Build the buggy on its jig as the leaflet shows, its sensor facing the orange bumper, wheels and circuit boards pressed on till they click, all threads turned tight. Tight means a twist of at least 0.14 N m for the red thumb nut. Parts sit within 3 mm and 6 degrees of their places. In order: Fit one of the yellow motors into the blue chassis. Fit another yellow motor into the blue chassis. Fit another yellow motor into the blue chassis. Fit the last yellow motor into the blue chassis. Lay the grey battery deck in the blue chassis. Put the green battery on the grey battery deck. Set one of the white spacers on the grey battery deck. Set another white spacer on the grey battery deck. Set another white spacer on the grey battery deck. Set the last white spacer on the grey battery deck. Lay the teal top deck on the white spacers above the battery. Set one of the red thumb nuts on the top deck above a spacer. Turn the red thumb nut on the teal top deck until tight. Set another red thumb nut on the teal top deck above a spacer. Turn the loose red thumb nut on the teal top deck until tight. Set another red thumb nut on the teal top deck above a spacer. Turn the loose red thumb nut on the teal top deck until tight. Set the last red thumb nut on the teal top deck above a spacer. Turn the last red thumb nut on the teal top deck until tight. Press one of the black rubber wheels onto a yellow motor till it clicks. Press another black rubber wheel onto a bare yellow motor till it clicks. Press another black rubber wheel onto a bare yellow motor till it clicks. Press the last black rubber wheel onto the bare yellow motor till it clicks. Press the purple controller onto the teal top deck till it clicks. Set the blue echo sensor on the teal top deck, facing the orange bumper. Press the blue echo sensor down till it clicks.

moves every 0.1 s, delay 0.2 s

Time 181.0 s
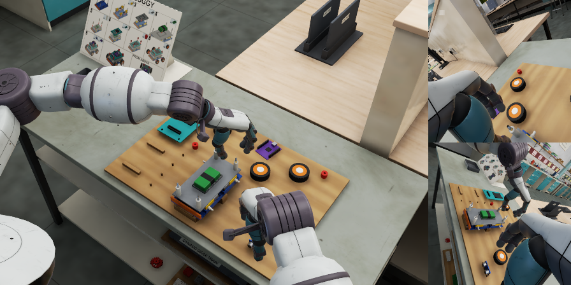C547 R517735396501600500488500599085t521506653i534610655m509611654e546719266 L509755478506600503411506456049t521476653i534407655m509407655e368708481

L481500530500470501500t500511500i500489500m500489500e498487497
L482499530500470501500t501511500i500489500m500489500e502489497
L482500531500470501500t501512500i500489500m500489500e505492497
L482500531500470501500t500512500i500489500m500489500e507493497
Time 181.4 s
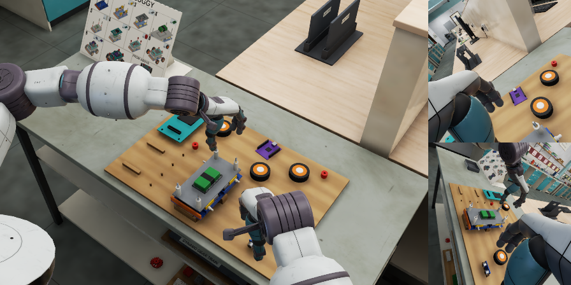C547 R517735396501600500488500599085t521506653i534610655m509611654e546719266 L502752489505600503433505426077t521490653i534393655m509393655e366704480

L482501531500470501500t500512500i500489500m500489500e512493496
L483500530500470501500t500510499i500491499m500490499e512494496
L482501530500469501500i499495500m500493500e515497496
L482499531500469501500e515497496
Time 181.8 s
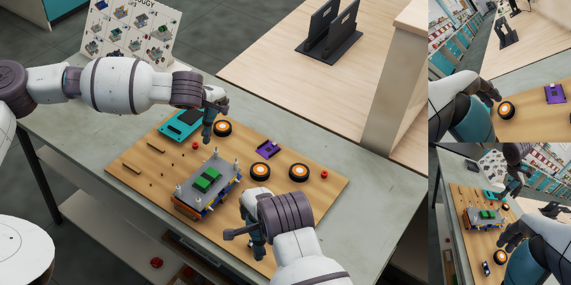C547 R517735396501600500488500599085t521506653i534610655m509611655e546719266 L494752503503600503471504404107t521506653i534378655m509379655e368701479

L481502531500470501500m500499500e518499496
L483500531500470501500e519499495
L482502531500470502500e522502495
L483500531500470501500e521503495
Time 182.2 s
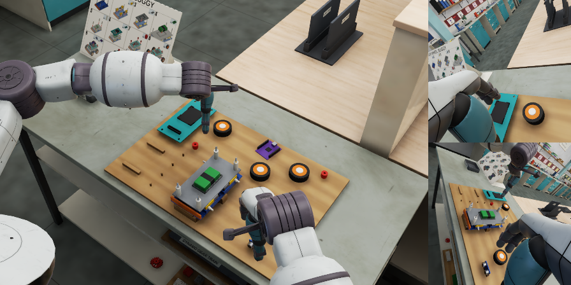C547 R517735396501600500488500599085t521506653i534610655m509611655e546718266 L487752515502600503514502401119t521512652i533373655m509372655e374700478

L482502530500470501500e524506495
L482504530499471501500e524507494
L485509526499475501500
L488515521500480501500
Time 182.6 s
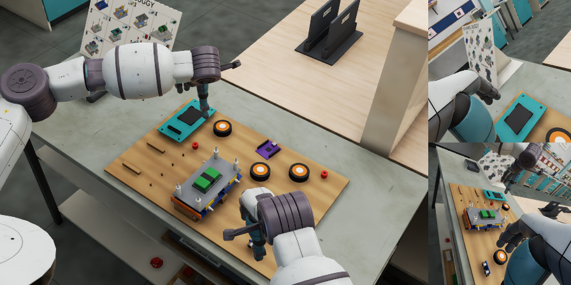C547 R517735396501600500488500599085t521506653i534610655m509611655e546719266 L479752528501600502555501417118t521512652i533373655m509373654e382702476

L492525514500486501500
L496530508501492501500
L498534503
L499533501e499513503
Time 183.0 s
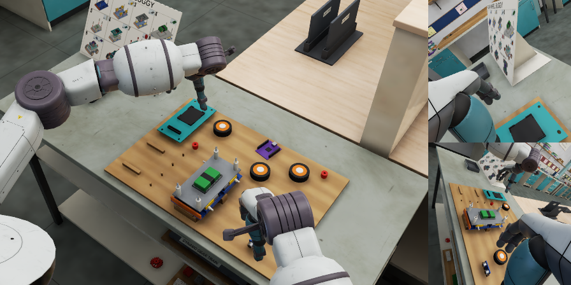C547 R517735396501600500488500599085t521506653i534610655m509611655e546719266 L473760538500600500578500438118t521512652i533373655m509373654e390709475

L500530500
L500525500500500500500
L500519500
L500512501
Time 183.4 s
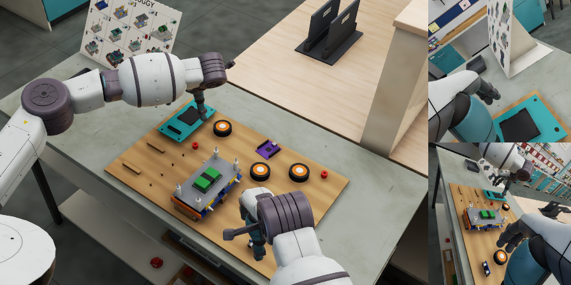C547 R517735396501600500488500599085t521506653i534610655m509611655e546719266 L473773538499600501579502439118t521512652i533373655m509373654e390715476

L500504500
hold
hold
hold
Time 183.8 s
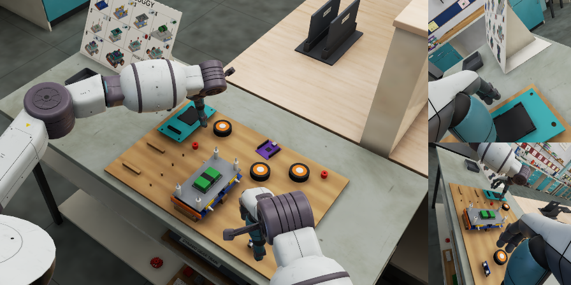C547 R517735396501600500488500599085t521506653i534610655m509611655e546719266 L473777538499600501579501439118t521512652i533373655m509373654e390717476

L500506500
L499512499
L499515499
L500513500
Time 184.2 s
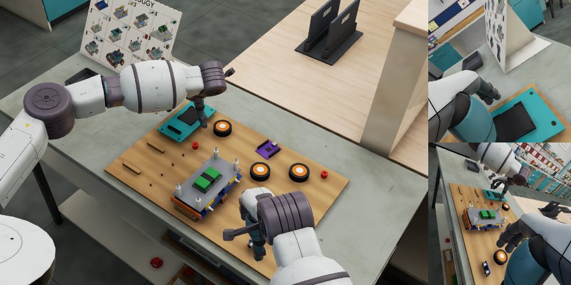C547 R517735396501600500488500599085t521506653i534610655m509611655e546719266 L473779538499600501579501439118t521512652i533373655m509373654e390717476

L500507500
L500502500
L500500500
Lt500496501i500501500m500502500
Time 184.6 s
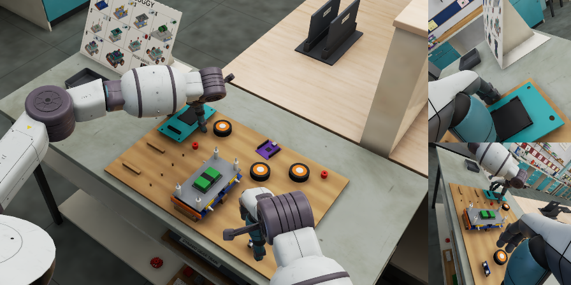C547 R517735396501600500488500599085t521506653i534610655m509611655e546719266 L473783538499600501579501439118t521512652i533373655m509373654e389720477

Lt500492501i500504500m500505500
Li500504500m500505500
Lt500495500i501504500m500506500
Lt500496500i501504500m500506500
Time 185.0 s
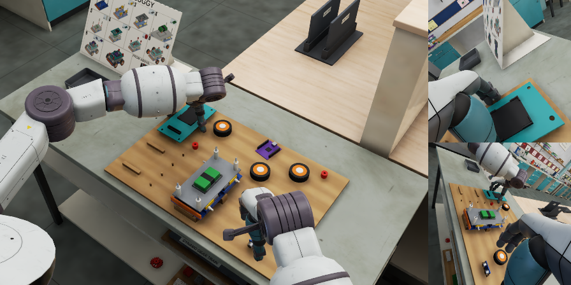C547 R517735396501600500488500599085t521506653i534610655m509611655e546719266 L473783538499600501579501439108t522505653i533377655m509376654e389720477

Lt500496500i500504500m500505500
Lt500495500i500504500m500506500
Li500504500m500506500
Lt499500500i500504500m500501500
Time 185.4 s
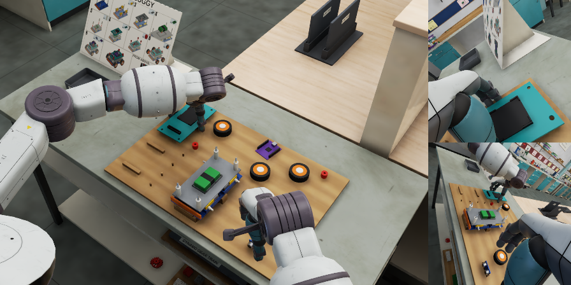C547 R517735396501600500488500599085t521506653i534610655m509611655e546719266 L473783538499600501579501439100t522502653i534382655m509382654e389720477

Lt500497500i500499500m500502500
Lt500489501i500502500m500505500
Lt501481501i499505501m500508500
Lt501479501i499508501m500509500
Li499509501m500510500
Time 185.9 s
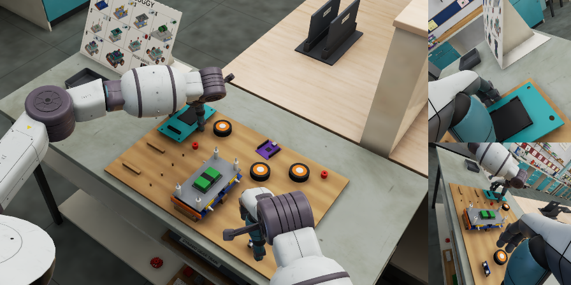C547 R517735396501600500488500599085t521506653i534610655m509611655e546719266 L473783538499600501579501439096t522500653i534384655m509384654e389720477

hold
hold
L500497500
L500493500
L500484500e501490499
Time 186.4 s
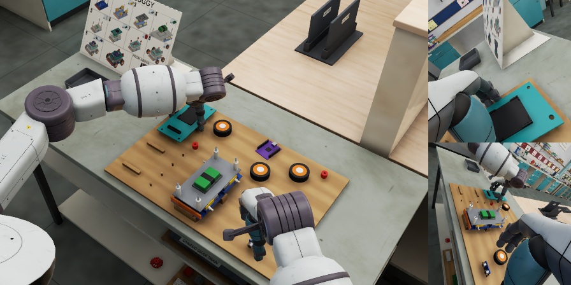C547 R517735396501600500488500599085t521506653i534610655m509611655e546719266 L473783538499600501579501439095t522499653i533384655m509385654e389720477

L500477500e501485498
L500469500
L500466499
L502465496e501479495
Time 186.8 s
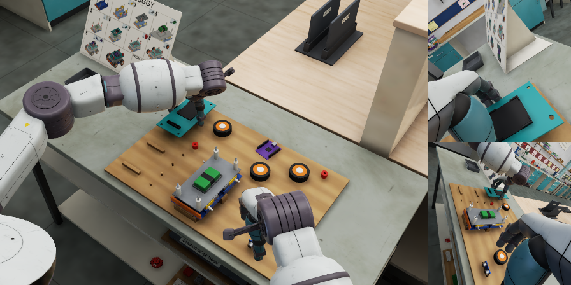C547 R517735396501600500488500599085t521506653i534610655m509611655e546719266 L473776538499600501579501439095t522499653i533384655m509384654e389716476

L503468490e503474494
L506472478e502470493
L508479466e500471492
L512484454e502470491
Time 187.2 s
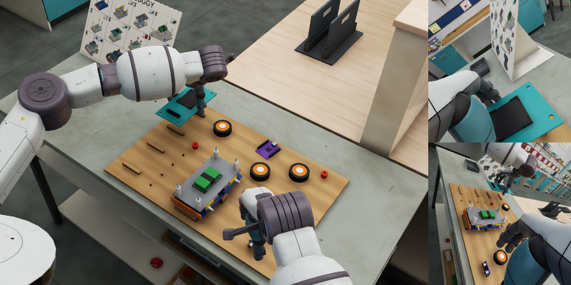C547 R517735396501600500488500599085t521506653i534610655m509611655e546719266 L474762535499600501579501439095t522499653i533384655m509384654e390708475

L514490445e502474490
L515494439e505480491
L515496439e508480489
L515495440e511477486
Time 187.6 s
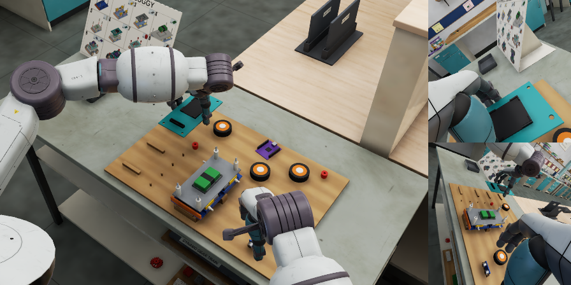C547 R517735396501600500488500599085t521506653i534610655m509611655e546719266 L479756512499600502579502439094t522499653i533384655m509384654e390694470

L515496439e514482486
L515496438e515487487
L516496440e518481482
L514496446e518480481
